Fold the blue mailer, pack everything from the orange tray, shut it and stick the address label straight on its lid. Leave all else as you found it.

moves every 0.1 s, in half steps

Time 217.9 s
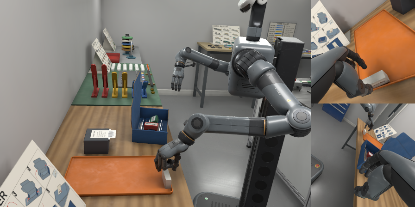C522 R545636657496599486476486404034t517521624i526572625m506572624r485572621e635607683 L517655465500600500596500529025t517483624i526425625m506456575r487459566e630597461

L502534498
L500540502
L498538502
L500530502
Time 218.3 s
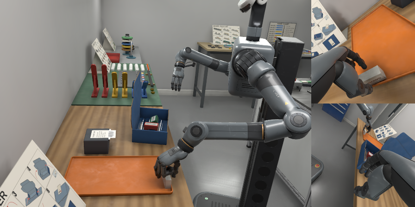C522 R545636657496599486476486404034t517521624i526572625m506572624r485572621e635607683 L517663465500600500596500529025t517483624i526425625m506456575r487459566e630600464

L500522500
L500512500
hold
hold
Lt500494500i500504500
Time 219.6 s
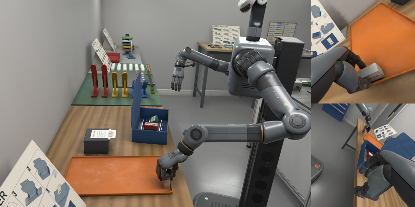C522 R545636657496599486476486404034t517521624i526572625m506572624r485572621e635607683 L517666465500600500596500529008t517471624i525436625m506456575r487459566e630602464

Lt501493498i500506498m500500499r500500499
Lt501488496i499512496m500500497r500500497
Lt502484495i499515495
L500496500m500500497r500500497
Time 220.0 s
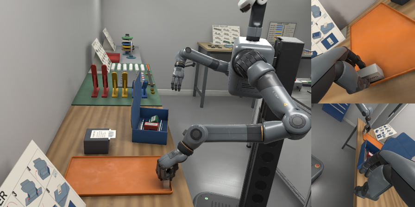C522 R545636657496599486476486404034t517521624i526572625m506572624r485572621e635607683 L517666465500600500596500529006t516469623i525437625m506456572r487459564e630602464

L500488500i499516495m500500497r500500497
L500482500t503485496m500500497
L500476500m500500497r500500497
L500468502
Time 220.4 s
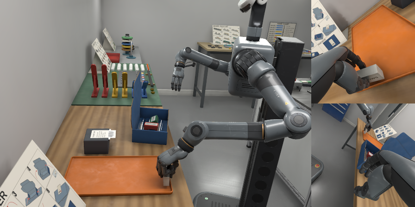C522 R545636657496599486476486404034t517521624i526572625m506572624r485572621e635607683 L517661465500600500596500529005t515469623i525437625m506456568r487459560e630600464

L501452508m500500497r500499497e503478486
L499442516500504500500e501472482
L498454528500516498500t505485495i499515494m500500497r500499498
L497474538500528496500
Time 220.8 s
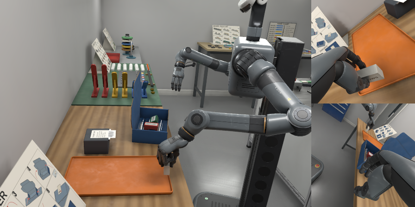C522 R545636657496599486476486404034t517521624i526572625m506572624r485572621e635607683 L517651470501600500598499521005t515469623i525437625m506456565r487458557e630595460

L495484538498536494500
L495486538498538494500m500499499r500499499
L495488542500538494500
L495488546500538496500
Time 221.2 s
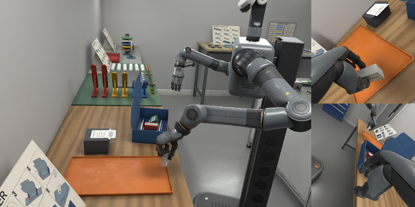C522 R545636657496599486476486404034t517521624i526572625m506572624r485572621e635607683 L516649479505600497600495493006t516469623i525437625m506455564r486457556e625587454

L495488548500540496500
L495488550500540494500
L495488550498538494500
L495488550498538494500
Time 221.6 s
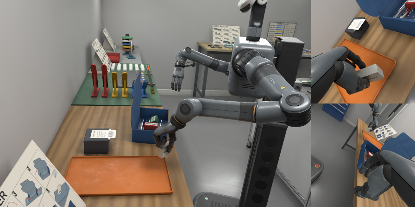C522 R545636657496599486476486404034t517521624i526572625m506572624r485572621e635607683 L515646490508599493593491465006t516469623i525437625m506455564r486457556e617580449

L495488550500538494500e449464481
L495488550500538494500
L495490550500540494500
L495490550500540494500
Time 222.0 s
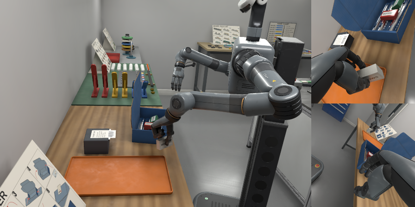C522 R545636657496599486476486404034t517521624i526572625m506572624r485572621e635607683 L514644501510599490578486439006t516469623i525437625m506455564r486457556e605573446

L493490551500538496500
L494492553500538496500
L492494559502538496500
L489496569504538496500
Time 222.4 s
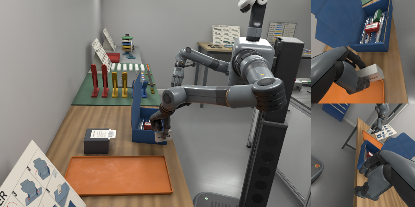C522 R545636657496599486476486404034t517521624i526572625m506572624r485572621e635607683 L512642513509599487557484420006t516469623i525437625m506455564r486457556e591567446

L484496583506536500500e421496515
L479498598510534503500e433556521
L477502608514534505500t506485496e438594530
L478504612514536505500e435596541
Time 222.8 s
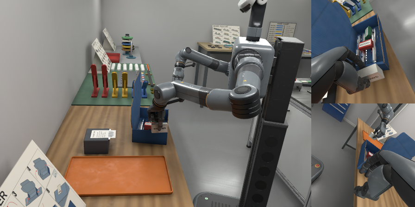C522 R545636657496599486476486404034t517521624i526572625m506572624r485572621e635607683 L508642534505600491535490407006t517469623i525437625m506455564r486457556e575576450

L475504610512536505500
L475504608512534505500
L479504602512532503500
L484502583510528503500
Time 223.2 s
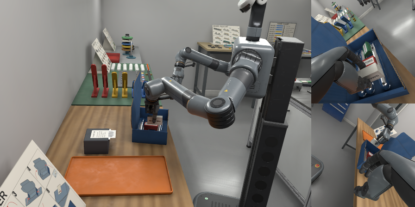C522 R544636657496599486476486404034t517521624i526572625m506572624r485572621e635607683 L502644556501600498510498401007t518469624i525438625m506455564r486457556e560592463

L491500547506516504500t503484495
L497500514
hold
hold
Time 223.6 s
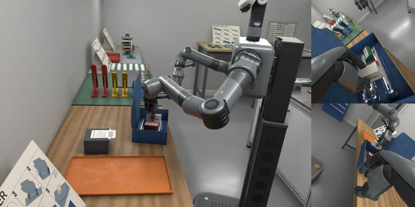C522 R545636657496599486476486404034t517521624i526572625m506572624r485572621e635607683 L501644560500600500506500400006t517469624i525438625m506455564r486457556e556595467

hold
L500504500
L498530502
L496556506
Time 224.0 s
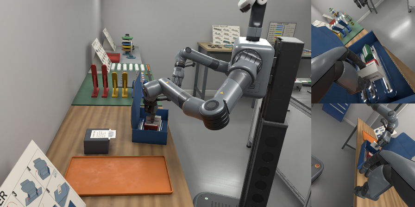C522 R545636657496599486476486404034t517521624i526572625m506572624r485572621e635607683 L501648560500600500506500400006t517469624i525438625m506455564r486457556e557596467

L496564506
L498558504
L500544502
L502530500
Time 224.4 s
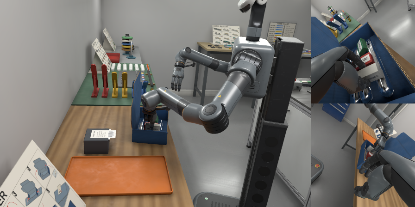C522 R545636657496599486476486404034t517521624i526572625m506572624r485572621e635607683 L501660561500600500506500400006t517469624i525438625m506455564r486457556e557601470

L502516500
hold
L500500500
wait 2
L500502500
L500506500
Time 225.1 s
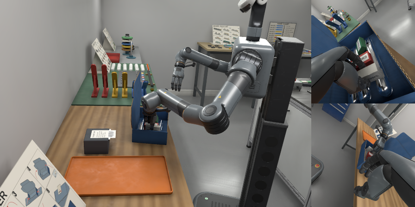C522 R545636657496599486476486404034t517521624i526572625m506572624r485572621e635607683 L501661561500600500506500400006t517469623i525438625m506455564r486457556e558602471

hold
Lt502484496
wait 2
Lt501492498i499507498
Lt501500500i500500501
Lt500501500i500499500
Lt500502500i500499500
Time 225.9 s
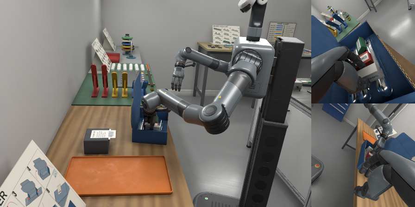C522 R545636657496599486476486404034t517521624i526572625m506572624r485572621e635607683 L501661561500600500506500400009t517471624i525436625m506455564r486457556e558602471

Li500498499
Lt500502500i500498500
Lt501507500i501493500m500501504r500501504
L500500500t500507500m500500506r500501505
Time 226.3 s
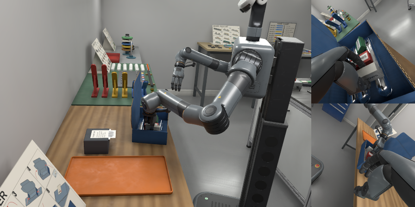C522 R545636657496599486476486404034t517521624i526572625m506572624r485572621e635607683 L501662561500600500506500400013t517474624i525433625m506456565r486458557e558602471

Li500496500m500500506r500501505
Lm500500506r500501505
Lm500501505r500501505
Lr500501504
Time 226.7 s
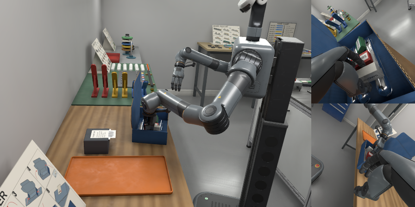C522 R545636657496599486476486404034t517521624i526572625m506572624r485572621e635607683 L501662561500600500506500400020t517479624i526429625m506456573r487459564e558602471

L500486500502500500500m500500502
L500462498504500500500
L501436492506500500500
L501412482510500501500
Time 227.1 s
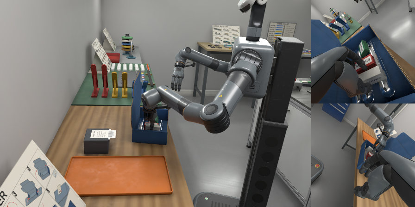C522 R545636657496599486476486404034t517521624i526572625m506572624r485572621e635607683 L501656561500600502506502400020t517479624i526429625m506456575r487460566e558599469

L505406462516498501500
L510414435522496500500
L512426417528496500500
L512434407528496502500
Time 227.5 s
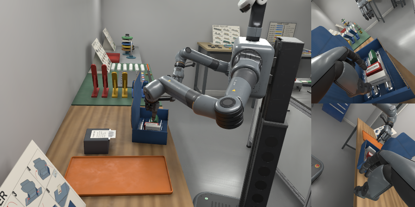C522 R545636657496599486476486404034t517521624i526572625m506572624r485572621e635607683 L503635549498598518508518402020t517479624i526429625m506456575r487460566e568588457

L511440403528494502500e589478460
L513442401526494500500e591502476
L511454421520496501500e567512489
L505478460e530506496
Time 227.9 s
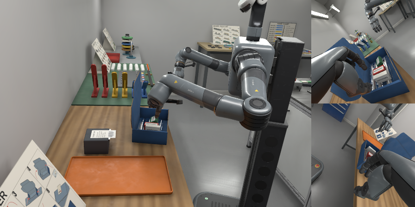C522 R545636657496599486476486404034t517521624i526572625m506572624r485572621e635607683 L506623531495593536511537408020t517479624i526429625m506456575r487460566e586587451

L499496490502500498500e504500500
hold
hold
hold
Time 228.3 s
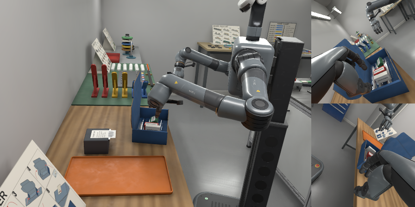C522 R544636657496599486476486404034t517521624i526572625m506572624r485572621e635607683 L505622530496593537511537408020t517479624i526429625m506456575r487460566e587587451

B500500501
B500500511
B500500529
R498500498 L500500498 B500500547
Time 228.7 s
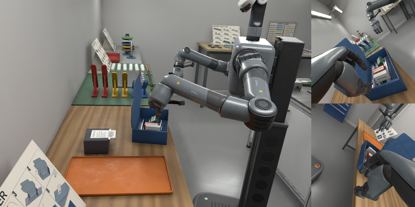C522 R542636654497599486479486403034t517521624i526572625m506572624r485572621e631607683 L507622526494593537514537408020t517479624i526429625m506456575r487460566e591587449

B500500556
B500500553
B500500540
B500500520
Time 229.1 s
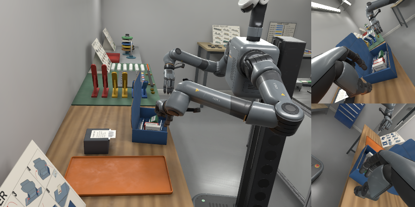C522 R529636639499599486494486401034t517521624i526572625m506572624r485572621e613607682 L515622507489593536528537412020t517479624i526429625m506456575r487460566e609587445

hold
R501500504 L499500504
hold
hold
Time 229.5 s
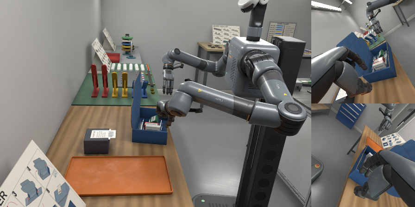C522 R529636639499599486495486401034t517521624i526572625m506572624r485572621e613607682 L515622507489593535529537412020t517479624i526429625m506456575r487460566e610587445

hold
R500500500 L500500500
hold
hold
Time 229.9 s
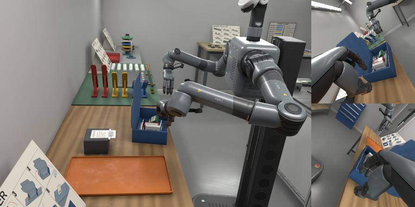C522 R529636639499599486495486401034t517521624i526572625m506572624r485572621e613607682 L515622507489593535528537412020t517479624i526429625m506456575r487460566e610587445

hold
hold
Lt506497500i501493501m500500503r500500501
Lt529484498i503470498m500498521r500501511
Lt548463485i505449488m500463548r500487538
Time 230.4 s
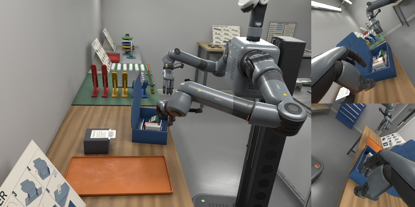C522 R529636639499599486495486401034t517521624i526572625m506572624r485572621e613607682 L515622507489593535528537412022t537471624i528409625m506456590r487461574e610587445

Lt543445468i506444475m500410536r496442551
Lt523450466i505460475m500395498r491401521
Lt506471478i502479482m500427472r491408485
Lt499489492i501490488m500474480
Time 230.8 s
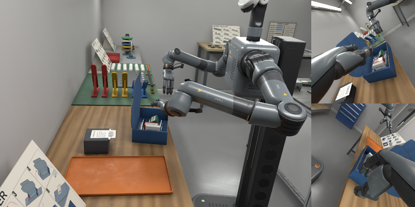C522 R529636639499599486495486401034t517521624i526572625m506572624r485572621e613607682 L515622507489593535529537412047t573418590i533359599m506352606r479368609e610587445

Lt499495496m500492491
hold
Rt505503500i501507500m500502501
Rt528515498i503530498m500517503r499508501 Lm500499499
